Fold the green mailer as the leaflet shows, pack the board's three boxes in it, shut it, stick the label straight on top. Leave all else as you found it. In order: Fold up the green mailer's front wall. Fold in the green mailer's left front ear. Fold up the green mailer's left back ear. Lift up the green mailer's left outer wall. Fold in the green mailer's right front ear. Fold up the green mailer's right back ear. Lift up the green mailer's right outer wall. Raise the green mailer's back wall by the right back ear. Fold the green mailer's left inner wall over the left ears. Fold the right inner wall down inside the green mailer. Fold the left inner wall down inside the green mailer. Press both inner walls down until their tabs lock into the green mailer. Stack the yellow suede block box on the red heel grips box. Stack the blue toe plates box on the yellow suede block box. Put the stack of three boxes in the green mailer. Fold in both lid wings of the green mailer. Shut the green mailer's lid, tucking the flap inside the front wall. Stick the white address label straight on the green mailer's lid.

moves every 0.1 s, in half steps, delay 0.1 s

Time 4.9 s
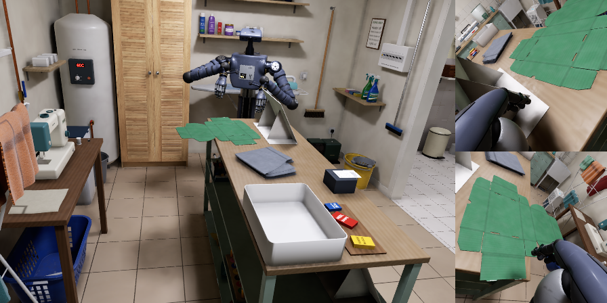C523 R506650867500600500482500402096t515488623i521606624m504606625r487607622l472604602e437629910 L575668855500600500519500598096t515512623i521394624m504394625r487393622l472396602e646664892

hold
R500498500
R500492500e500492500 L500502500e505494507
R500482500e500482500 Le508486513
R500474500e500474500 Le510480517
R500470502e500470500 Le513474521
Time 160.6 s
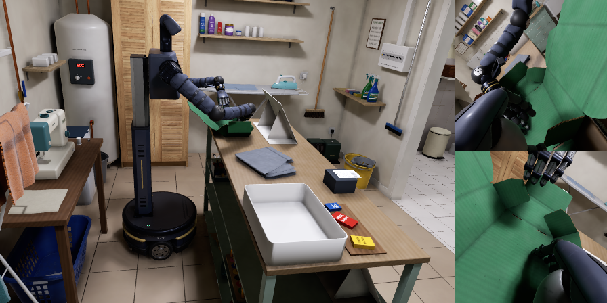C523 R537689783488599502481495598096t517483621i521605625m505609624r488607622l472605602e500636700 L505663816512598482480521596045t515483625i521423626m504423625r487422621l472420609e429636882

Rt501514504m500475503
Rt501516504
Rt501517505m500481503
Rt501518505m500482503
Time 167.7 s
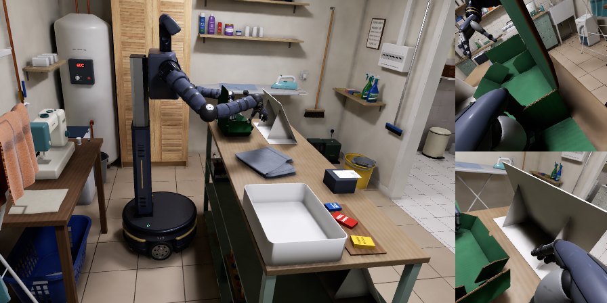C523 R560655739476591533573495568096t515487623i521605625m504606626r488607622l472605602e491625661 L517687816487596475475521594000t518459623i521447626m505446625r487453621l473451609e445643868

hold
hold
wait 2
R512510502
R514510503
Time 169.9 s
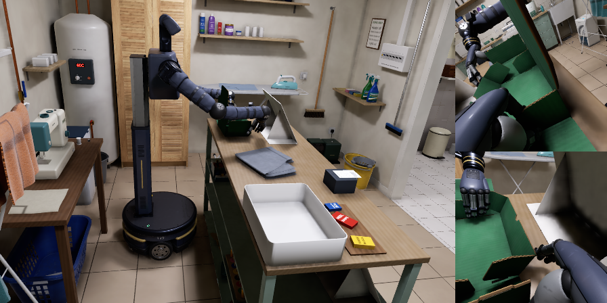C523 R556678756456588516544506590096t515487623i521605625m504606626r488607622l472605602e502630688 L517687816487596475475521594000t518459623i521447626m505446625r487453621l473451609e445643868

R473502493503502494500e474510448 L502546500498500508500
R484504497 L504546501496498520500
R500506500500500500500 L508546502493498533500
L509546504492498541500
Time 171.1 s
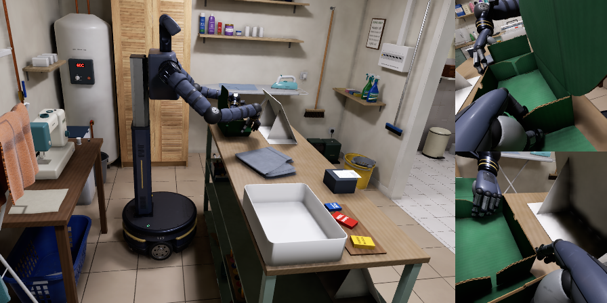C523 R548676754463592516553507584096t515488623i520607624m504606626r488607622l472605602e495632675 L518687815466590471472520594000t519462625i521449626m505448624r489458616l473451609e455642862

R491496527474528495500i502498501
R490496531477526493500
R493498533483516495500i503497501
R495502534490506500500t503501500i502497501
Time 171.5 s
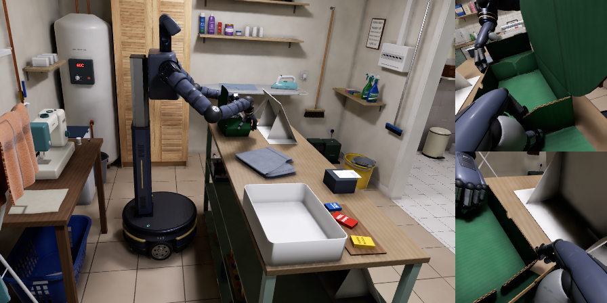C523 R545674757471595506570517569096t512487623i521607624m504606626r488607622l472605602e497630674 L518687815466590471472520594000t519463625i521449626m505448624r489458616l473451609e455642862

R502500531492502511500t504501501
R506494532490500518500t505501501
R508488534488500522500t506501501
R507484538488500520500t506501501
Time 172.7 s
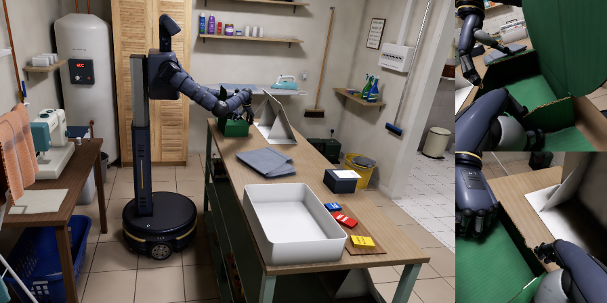C523 R541672777463593496570531564096t516486622i521606624m504606626r488607622l472605602e505628694 L518687815466590472472519594000t519463625i521449626m505449624r489458616l472451609e455641862

R511506478502500492500i501495502
R514506472501500494500t499502501i500493502
R512508480t497501500i500492502
R509508494i499491502
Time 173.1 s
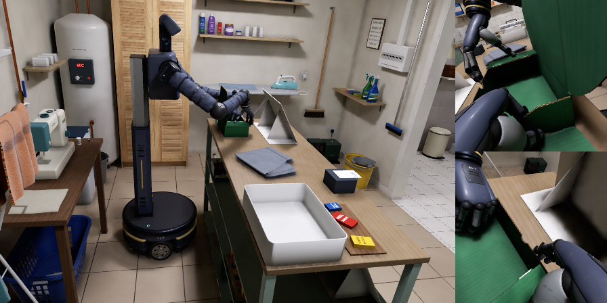C523 R541672773470595498572524565096t519490624i522606624m504606626r488607622l472605602e503629688 L518687815466590472472519594000t519463625i521449626m505448624r489458616l472451609e456641862

Rt496500500i499490503
Rt496500500i499488504
Rt495500500i499487504
Rt496500500
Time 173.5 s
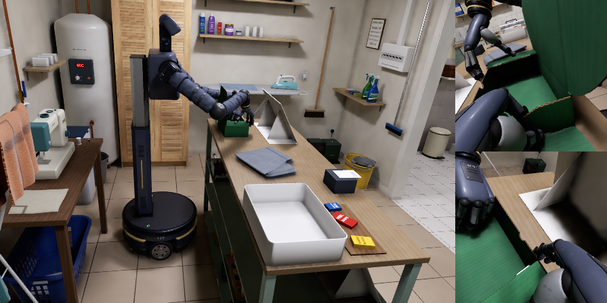C523 R541672772470596498572524565096t517489624i521604625m504606626r488607622l472605602e502629687 L518687815466590472472519594000t519463625i521449626m505448624r489458616l472451609e455641862

Rt497500500
Rt498500500i500490502
R505512497i500492502
R505516487498502502500
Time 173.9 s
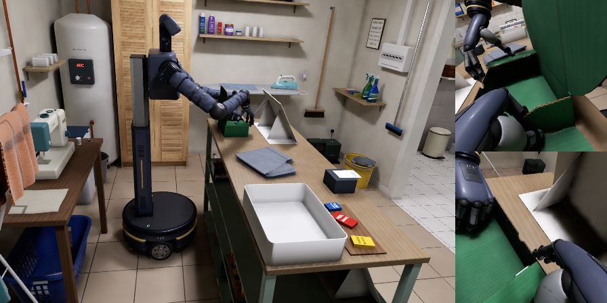C523 R542671772471596498573523565096t514488623i521601626m504606626r488607622l472605602e502629687 L518687815466590472472519594000t519463625i521449626m505449624r489458616l473451609e455641862

R504522478498504500500t500500499i500495501
R505524474t501500500
R506526479498500500500t499500500i500496501
R504528491t498501501i499497501
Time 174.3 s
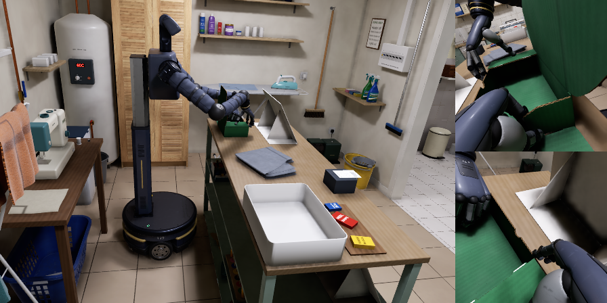C523 R542672769472596499574522563096t514487622i521601626m504606626r488607622l472605602e501630684 L518687815466590472472519594000t519463625i521449626m505449624r489458616l473451609e455641862

R500530498t501502501i499498501
R500532502t503502501i499499500
R501528506t505503501
Rt506504502i500499500
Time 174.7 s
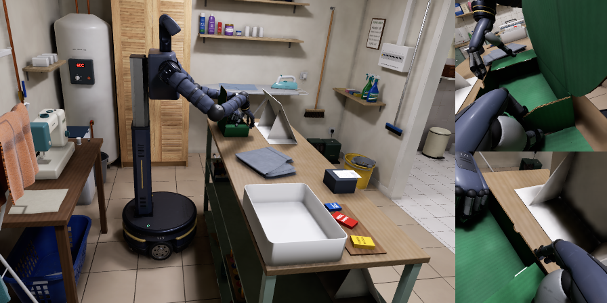C523 R542674767473596499574522563096t510485622i520602625m504606626r488607622l472605602e500630683 L518687815466590472472519594000t519463625i521450626m505449624r489458616l473451609e455641862

Rt507506503i501500500
Rt508507503i501501500
Rt508508503i502502499
Rt509508503i502502499
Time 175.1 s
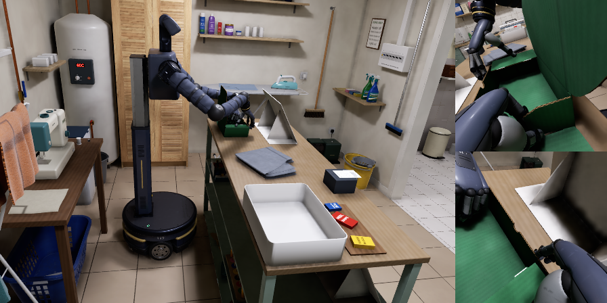C523 R543675767472596498574523563096t511484621i520602625m504606626r488607622l472605602e501630683 L518687815466590472472519594000t519463625i521450626m505449624r489458616l473451609e455641862

Rt509509503i501502499
R498524508t509509503 L498538512t499485495i500507497m500501499r499497504
R498528512t509510504 L498520512t500498500i500501500m500501500r500500501
R495530513502500498500i501502499 L498500512t500501500i500499500m500499500r500499500l500499500
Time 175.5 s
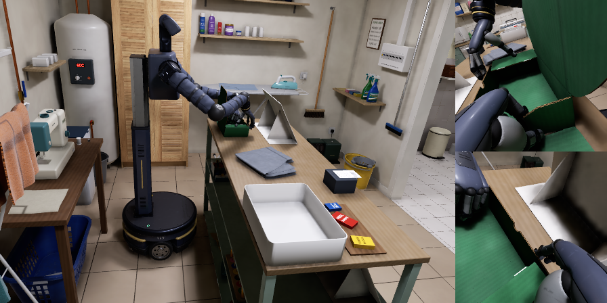C523 R543675767472596497574523563096t513484621i521604625m504606626r488607622l472605602e501630684 L518687815466590473472518594000t519463625i521449626m505448624r489458616l473451609e455641862

Rt510513505i501503499 L498480510t500502500i500497501m500498500r500497500l500497500
Rt508518506 L498460508495496505500t501502499i500493501m500496499r499496500l500496500
Rt505522507i500504499 L500446502498498489500t500504499i500491500m500493500r499490502l500493500e484486528
Rt504524508 L497436506499500473500t498512499i499482499m500486501r499484503l500480500
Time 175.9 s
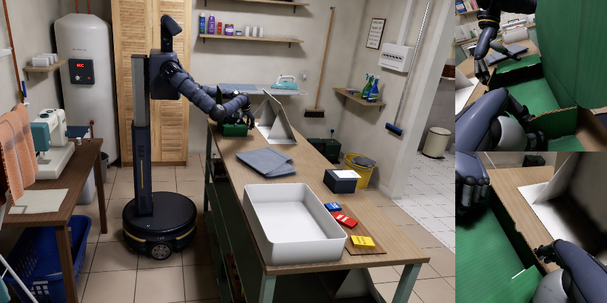C523 R543676769471596497573525564096t518478619i522604625m504606626r488607622l472605602e501631684 L518681817464589471470518594006t519467625i521446627m505445623r488455616l473447609e454641864

Rt504525508 L494420521499500455500t497518499i500479499m500482501r499474504l500477500
Rt503525507 L484414548492498449500t497512499i500483499m500485501r500479503l500485500
R497522504t502526507 L471430584480496457500t498506500m500491501r500485502l500490500
Rt502527507 L466454612470498468500r500493501l500495500
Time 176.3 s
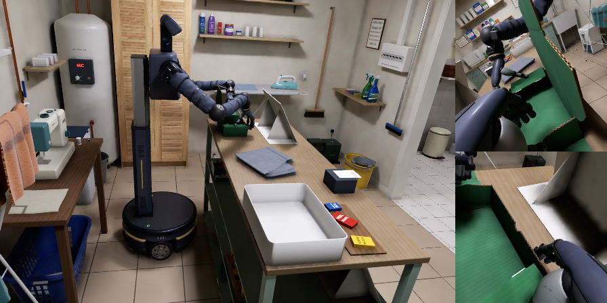C523 R542676769470595497573525564096t518481620i521606624m504606626r488607622l472605602e501630684 L516664823494594468477530593042t516483624i521425625m504426625r487428621l472425609e443638875

Rt502529507 L467480624468498475500
Rt502529507 L474512621472498484500
Rt502530507 L483550607481500492500r500499500
Rt502530507 L492572580486500497500
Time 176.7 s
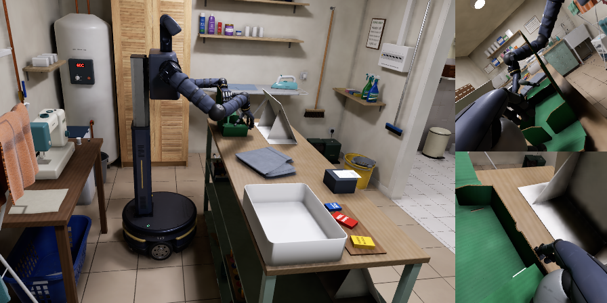C523 R542675769470595497573525564096t516482621i521606624m504606626r488607622l472605602e501630684 L510661848511585449483552584045t516484625i521423625m504424625r487423621l472421609e428636882

Rt501530507 L499570538490500500500
Rt501531507 L502554509
L502532498
hold
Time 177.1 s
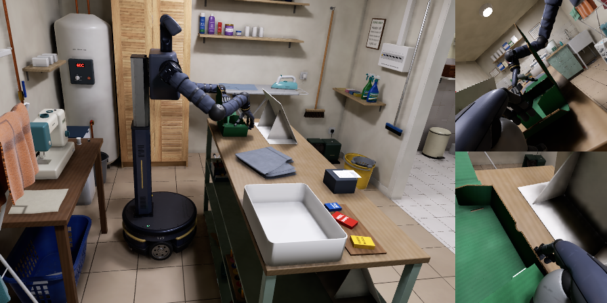C523 R542676769470595497573525564096t516482621i521606624m504606626r488607622l472605602e501630685 L509673855511582444483557580045t515484625i521423625m504424625r487423621l472421609e430639879

Rt500532507 L504504501500500500500
hold
L506504499498502502500
L512510490498504502500
Rt500532507 L517518475496504499500
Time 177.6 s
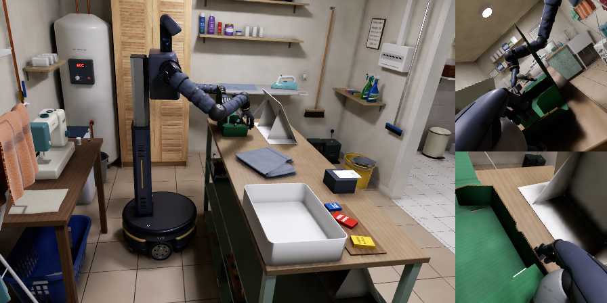C523 R542675769470595497573525564096t516483621i521606624m504606626r488607622l472605602e501630685 L509673854511582443484558580045t515484625i521423625m504424625r487423621l472421609e430639879

L519526455492502498500e514514482
L517532442490500498500
L516530440488500498500
Rt499533506 L513526443488500500500
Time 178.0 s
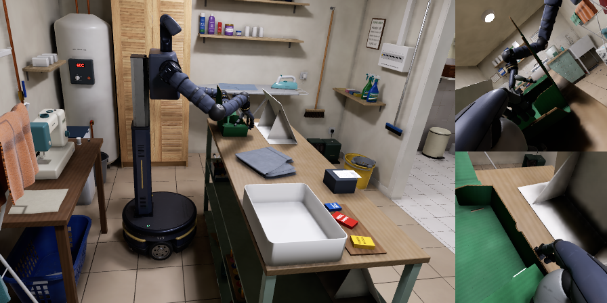C523 R542675769470595497573525564096t515483621i521606624m504606626r488607622l472605602e501630685 L512678844511578439486562577045t515484625i521423625m504424625r487423621l472421609e433642875

L512522447492500500500
L512516451496500499500
L512506460500500500500
Rt500534506 L512496470506500501500
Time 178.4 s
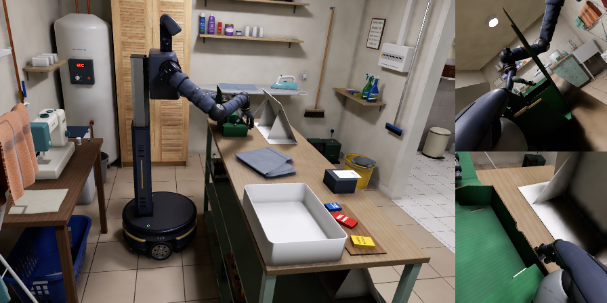C523 R542675769470595496573525564096t515483621i521606624m504606626r488607622l472605602e501630685 L514682832511575435486566573045t515484625i521423625m504424625r487423621l472421609e434647869

Rt500535506 L509488477512500502500
Rt500536506 L508482479516500503500t499499500
Rt500537506 L509478477519500506500
L509474473523500507500t499497499
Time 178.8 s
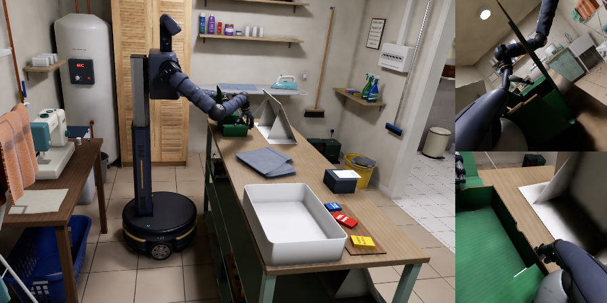C523 R541675769470595496573525564096t515483621i521606624m504606626r488607622l472605602e501630685 L515678828511581442486559580047t515486625i521423625m504424625r487423621l472421609e433647870

L511474465527500507500t499496499
L512478462527500505500
Rt500536506 L511484463524500505500t500495500
L512492468518500503500t500494500
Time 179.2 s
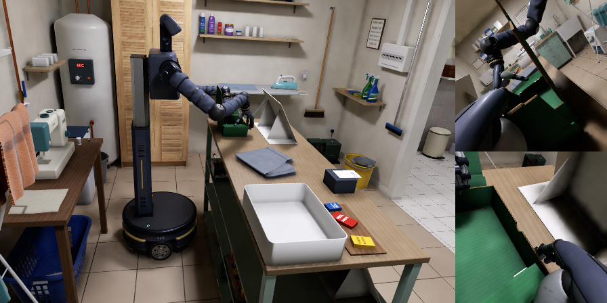C523 R541675769470595496573525563096t515484622i521606624m504606626r488607622l472605602e501630685 L516673821507591460484541590048t514487624i521423625m504424625r487423621l472421609e435644873

L511498476510500502500t501493500
L509500485504500503500t500491499
L506502491t500491499
L504502503496500501500t500490499
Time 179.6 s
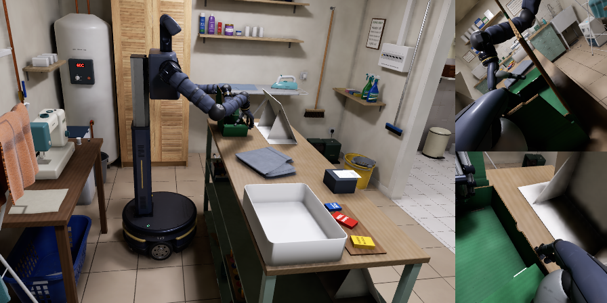C523 R541675769470595496573525564096t515484622i521606624m504606626r488607622l472605602e501630685 L517672816506594467483534593048t515487624i521423625m504424625r487423621l472421609e438643872

L501498527488500498500t500490499
L496488552482500497500e478490518
L489470575482500498500t500492499
L485448587484500499500t500496500
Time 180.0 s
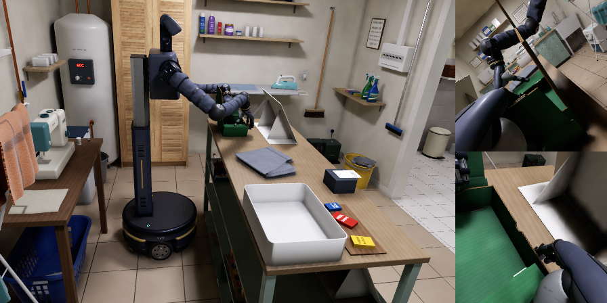C523 R542675769470595496573525563096t515484622i521606624m504606626r488607622l472605602e501630685 L515670823508591459484542589040t515479624i521423625m504424625r487423621l472421609e435642874

L483428588t500499500
Rt499537506 L484428591t500502500
L493452600498500502500t500505500
L499480600496500501500t500506500
